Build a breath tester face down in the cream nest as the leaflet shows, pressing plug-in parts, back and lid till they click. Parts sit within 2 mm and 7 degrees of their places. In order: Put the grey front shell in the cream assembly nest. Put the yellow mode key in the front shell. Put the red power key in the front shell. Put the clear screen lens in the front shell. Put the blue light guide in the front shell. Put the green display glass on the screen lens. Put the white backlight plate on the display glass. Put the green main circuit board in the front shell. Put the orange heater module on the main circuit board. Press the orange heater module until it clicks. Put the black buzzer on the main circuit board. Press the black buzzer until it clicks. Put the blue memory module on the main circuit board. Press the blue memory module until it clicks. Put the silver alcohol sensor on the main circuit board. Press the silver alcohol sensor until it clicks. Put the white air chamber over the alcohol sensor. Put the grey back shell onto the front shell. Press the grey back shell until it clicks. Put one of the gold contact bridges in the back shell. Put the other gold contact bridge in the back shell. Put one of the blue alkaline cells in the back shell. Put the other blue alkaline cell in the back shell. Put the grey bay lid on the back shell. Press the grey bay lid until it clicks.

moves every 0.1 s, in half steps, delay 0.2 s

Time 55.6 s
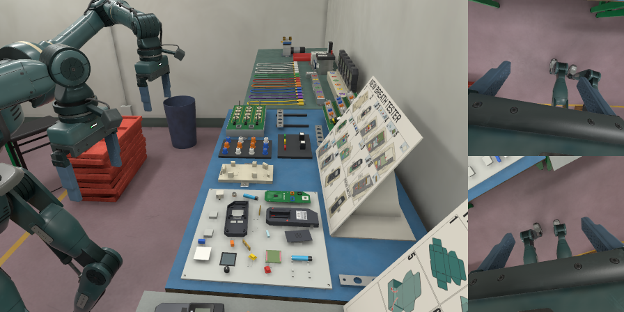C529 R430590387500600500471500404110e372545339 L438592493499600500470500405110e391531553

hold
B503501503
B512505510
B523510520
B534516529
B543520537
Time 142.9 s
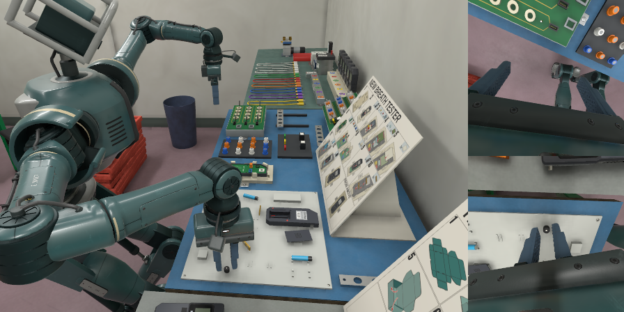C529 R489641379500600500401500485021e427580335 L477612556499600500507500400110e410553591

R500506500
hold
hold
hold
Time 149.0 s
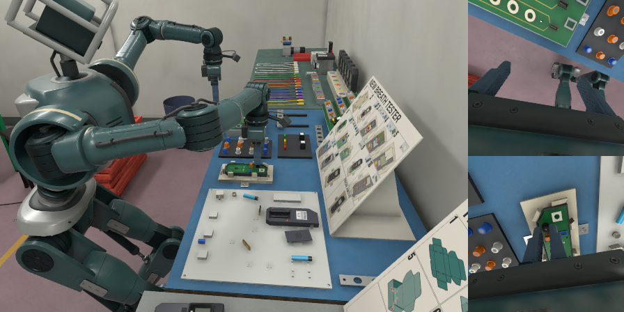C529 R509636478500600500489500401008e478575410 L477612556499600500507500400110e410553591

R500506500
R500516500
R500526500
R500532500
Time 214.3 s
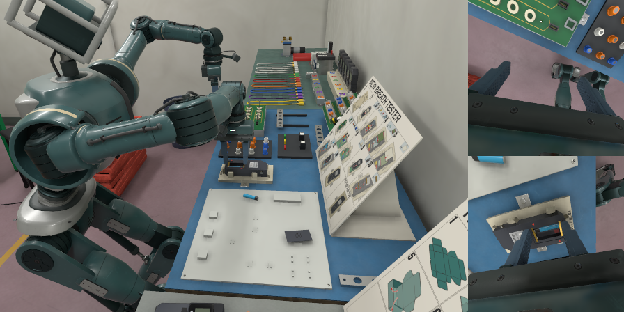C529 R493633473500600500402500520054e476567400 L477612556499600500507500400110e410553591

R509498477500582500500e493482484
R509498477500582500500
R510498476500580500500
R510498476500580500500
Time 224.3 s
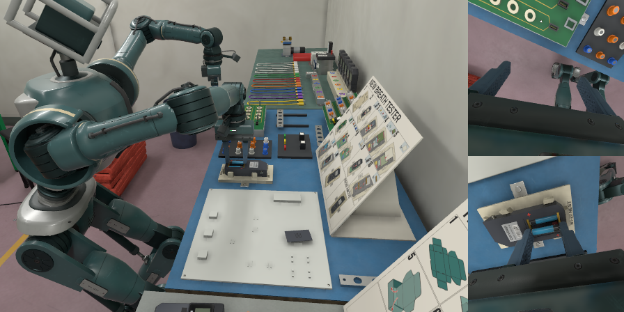C529 R493636479500600500401500512044e476564407 L477612556499600500507500400110e410553591

R500502500
hold
R500502497
R501502499
hold
R501502501
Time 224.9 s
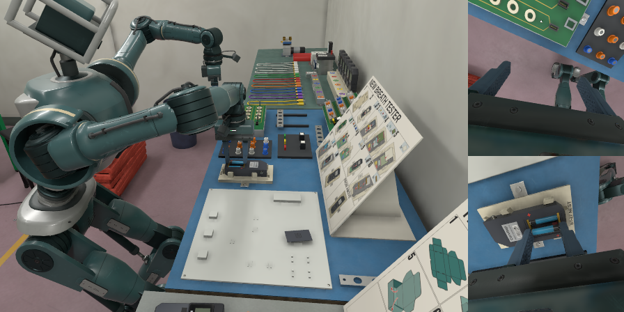C529 R493636479500600500401500512044e476564407 L477612556499600500507500400110e410553591

R500500503
R499500501
R497500500
hold
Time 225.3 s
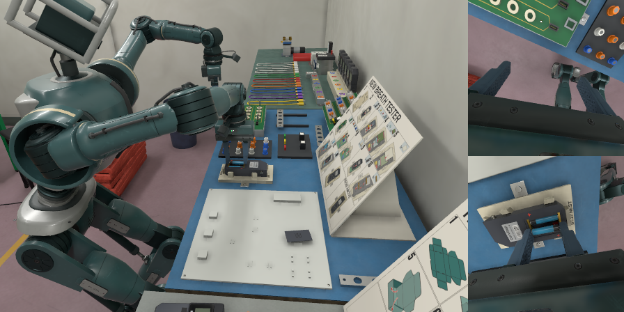C529 R493636479500600500401500512044e476564407 L477612556499600500507500400110e410553591

R500500497
hold
R501500499
R501500501
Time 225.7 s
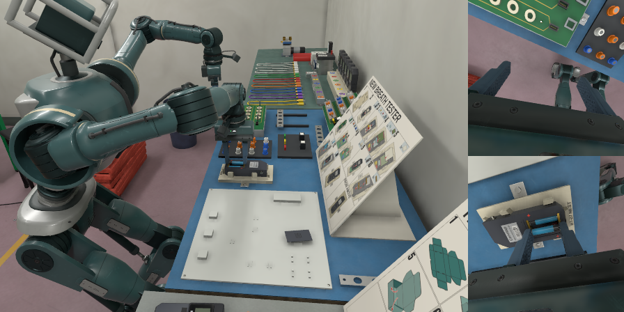C529 R493636478500600500401500512044e476564407 L477612556499600500507500400110e410553591

R503500503
R500500503
R497500503
R497500500
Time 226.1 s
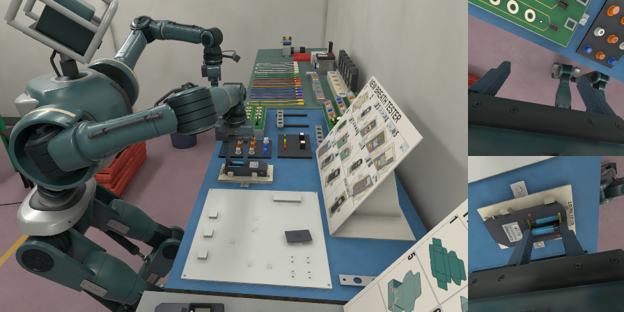C529 R493636479500600500401500512044e476564407 L477612556499600500507500400110e410553591

R497500497
R500502497
hold
R501502501
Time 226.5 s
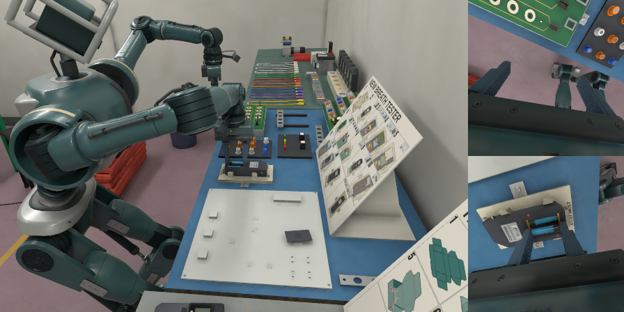C529 R493636479501600500401501512044e476564407 L477612556499600500507500400110e410553591

hold
hold
hold
R500500500500500500510
R500500500500500500505
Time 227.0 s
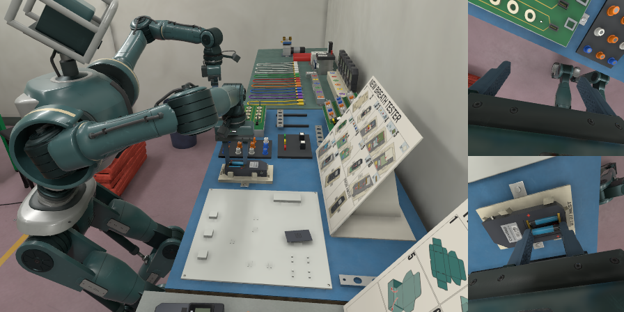C529 R493637479500600500401500512044e476564407 L477612556499600500507500400110e410553591

hold
hold
R500498500
R500492500
R500488497
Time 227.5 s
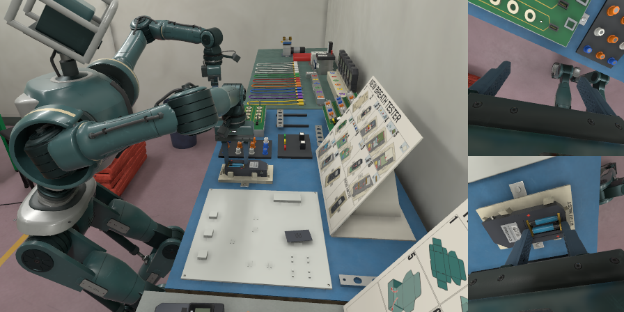C529 R493637479500600500401500512049e476564407 L477612556499600500507500400110e410553591

R500486494e496486493
R499488493
hold
hold
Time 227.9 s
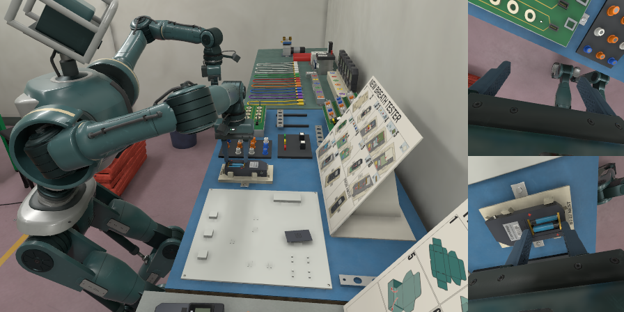C529 R493634478500600500401500512049e475563406 L477612556499600500507500400110e410553591

hold
R509496486500486500496
R518490468500472500500
R527490448501460501500
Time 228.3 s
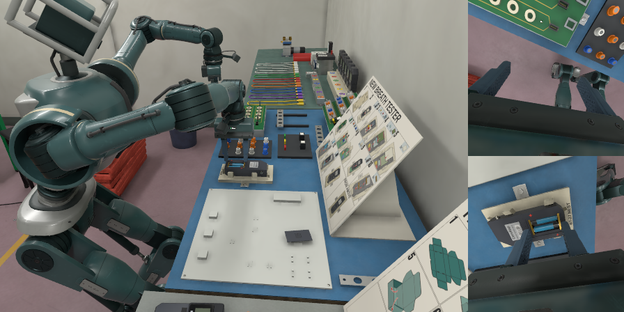C529 R493634477500600500401500510049e475562406 L477612556499600500507500400110e410553591

R534494429500450500500
R544496411500442500500
R551496401500434500500
R554498395500432500500
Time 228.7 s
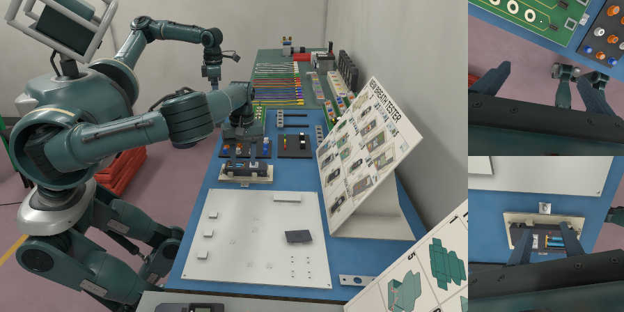C529 R500632464500600500403500477045e474563396 L477612556499600500507500400110e410553591

R554500393497432500500
R555502391497434500500e479512442
R555504391500434500500e480512449
R555504394500432500500e482516456
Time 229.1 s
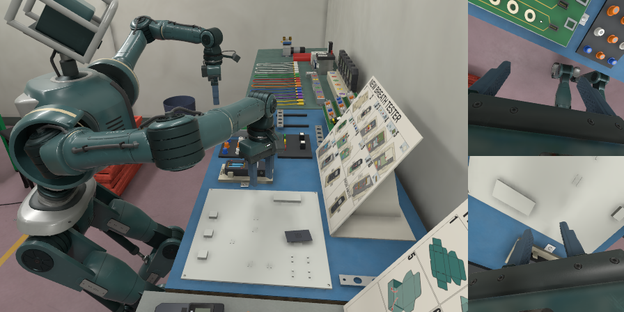C529 R512631441500600500426500432045e471568379 L477612556499600500507500400110e410553591

R553508397500434500500e485518465
R548510407499438499500
R543512418499442499500
R533516434497450500500
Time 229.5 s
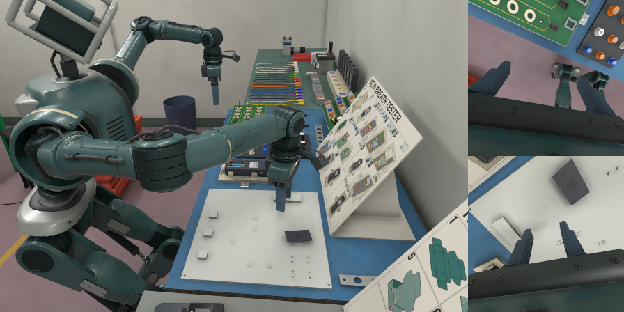C529 R524633418499600501467501406045e467571369 L477612556499600500507500400110e410553591

R527520448497458500500
R518520468500470500500
R509522483500484500500
R503514494
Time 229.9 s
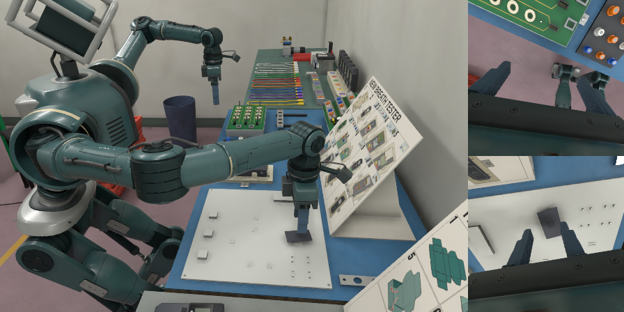C529 R531636404499600500502500400045e466575367 L477612556499600500507500400110e410553591

hold
hold
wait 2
R492510500
R486520500
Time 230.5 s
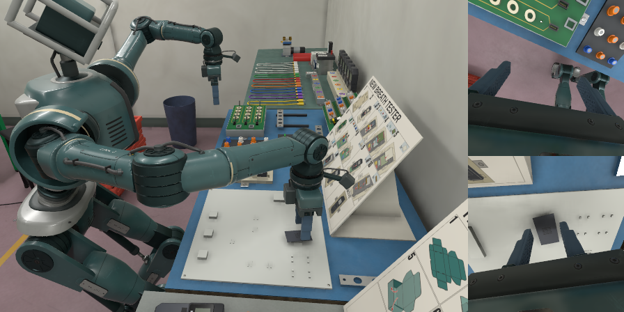C529 R532639403499600500506500400045e466576367 L477612556499600500507500400110e410553591

R489520500
R496512501501500499500
R500506500
R500504500
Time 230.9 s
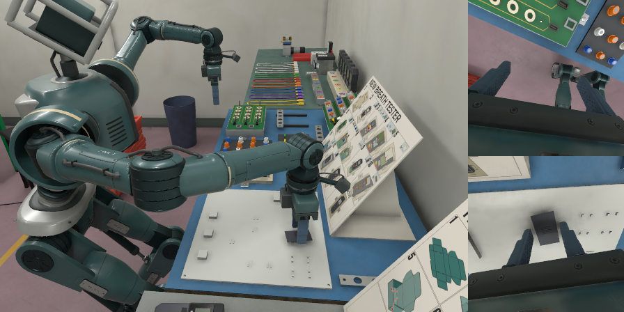C529 R530642403500600500506500400045e465578365 L477612556499600500507500400110e410553591

R500502500
hold
hold
R500500500500500500488
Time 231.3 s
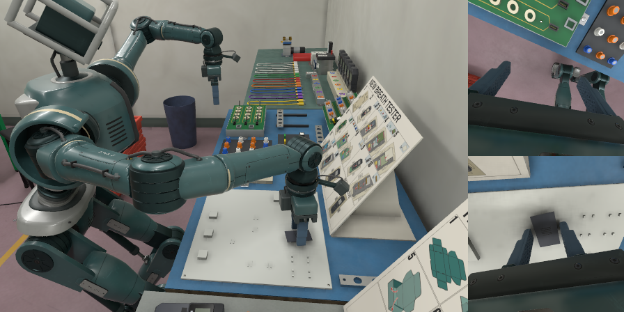C529 R530643403500600500506500400045e465578364 L477612556499600500507500400110e410553591

hold
hold
hold
hold
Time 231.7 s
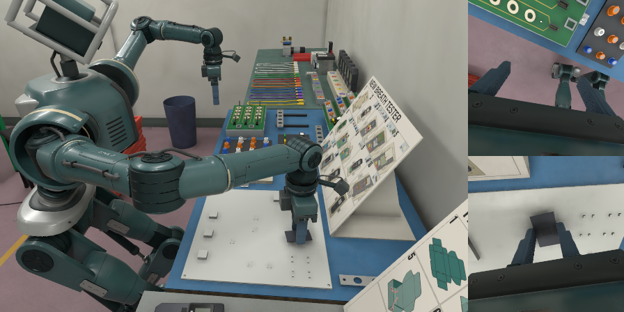C529 R530643403500600500506500400036e465578364 L477612556499600500507500400110e410553591

hold
R499482501
R496466507
R486460531500502500500
R473464558500504500500
R460472582499506501500e508474520
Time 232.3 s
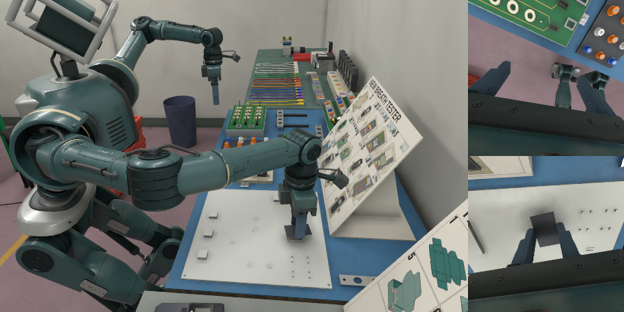C529 R529638404500600500506500400036e465576364 L477612556499600500507500400110e410553591

R452480599499508501500
R449486607500506500500
R447490609501506499500
R446494607501508501500
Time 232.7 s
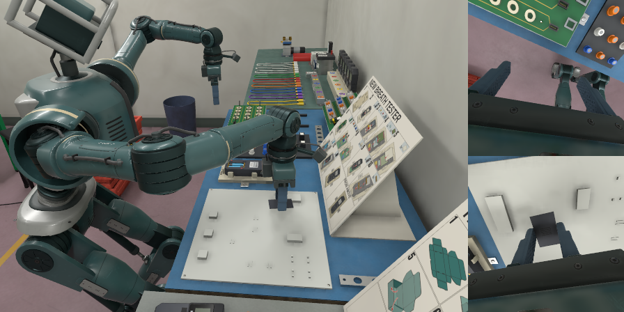C529 R519633424500600499501499400036e466572368 L477612556499600500507500400110e410553591

R446496607501508501500e522486557
R447500609500506500500e521484564
R449500607500506500500e521488572
R452502599501506501500
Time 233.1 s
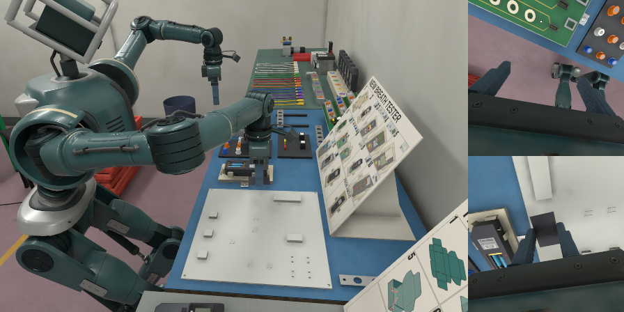C529 R507631447500600500496500400036e471569379 L477612556499600500507500400110e410553591

R456504589501506501500
R464506575501506499500
R470508561501504499500
R480512542
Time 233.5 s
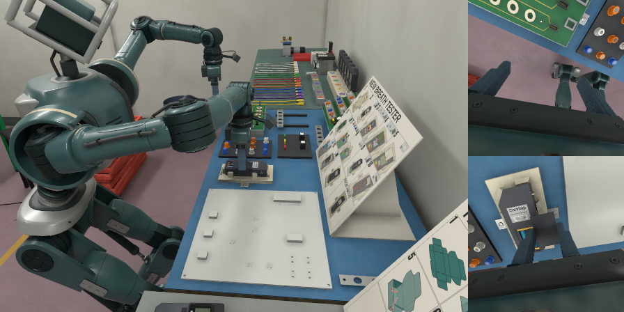C529 R497632468500600499491499400036e475567395 L477612556499600500507500400110e410553591

R487514527501502501500
R494512511
R499508501
R500504500
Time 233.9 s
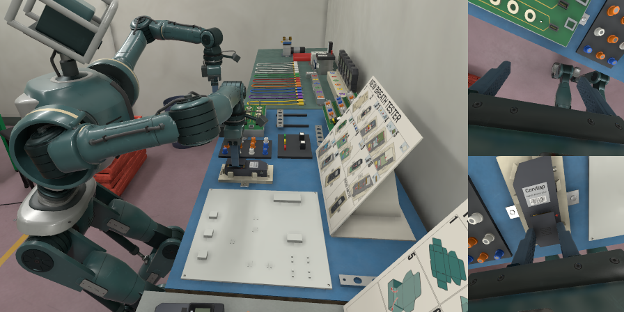C529 R493635477500600500489500401036e476568403 L477612556499600500507500400110e410553591

R500502500
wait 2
R501502499
R501504499
R501506499
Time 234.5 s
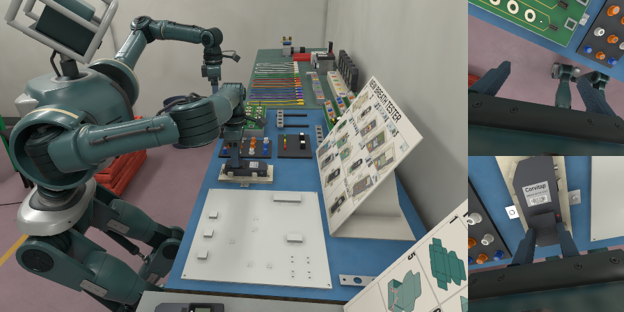C529 R493636477500600500489500401036e477569403 L477612556499600500507500400110e410553591

R501506499
hold
hold
R500500500500500500506
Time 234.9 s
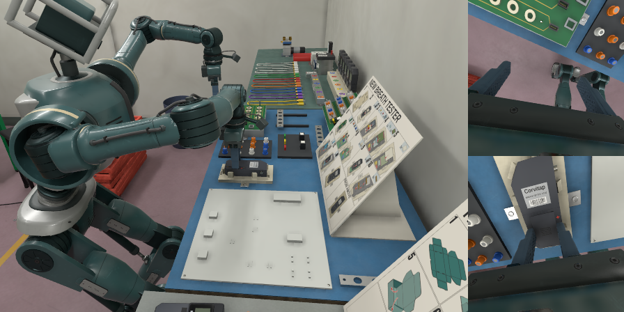C529 R493637477500600500489500401036e477570403 L477612556499600500507500400110e410553591

hold
hold
hold
hold
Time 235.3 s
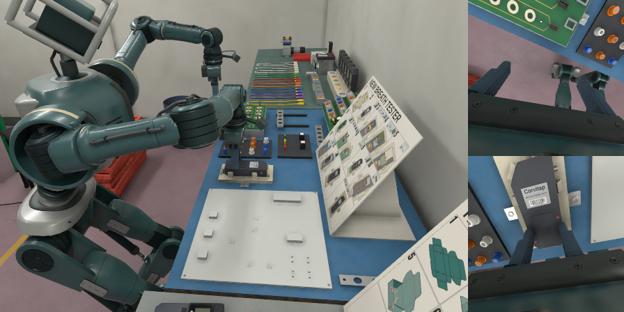C529 R493637477500600500489500401042e477570403 L477612556499600500507500400110e410553591

R500498500
R500494500
R500492500
R500494500
R500496500
hold
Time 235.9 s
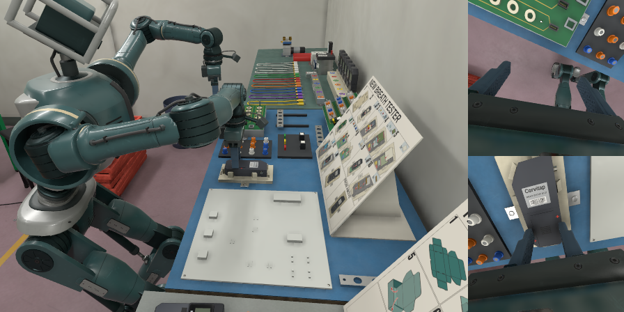C529 R493636477500600500489500401042e477569403 L477612556499600500507500400110e410553591

hold
hold
R500500500500500500471
hold
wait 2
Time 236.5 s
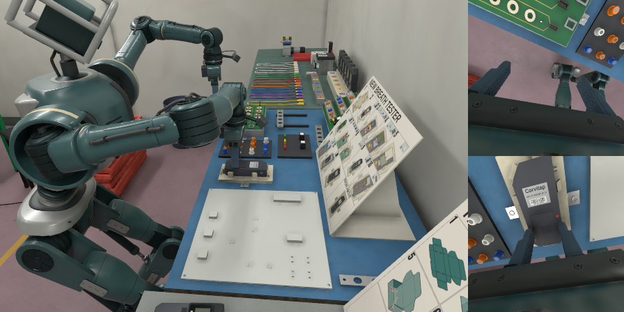C529 R493635477500600500489500401042e477569403 L477612556499600500507500400110e410553591

hold
hold
R500508500
R500518500
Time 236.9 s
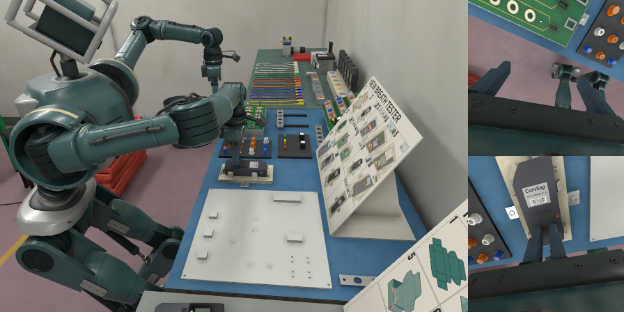C529 R493635477500600500489500401013e477569403 L477612556499600500507500400110e410553591

R500526500
R500532500
R500540500
R500546500
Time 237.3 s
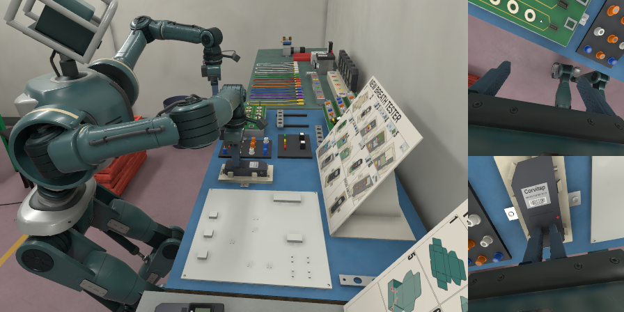C529 R493637477500600501489501401013e477570403 L477612556499600500507500400110e410553591

R500548500
hold
hold
R500526500
R501506499
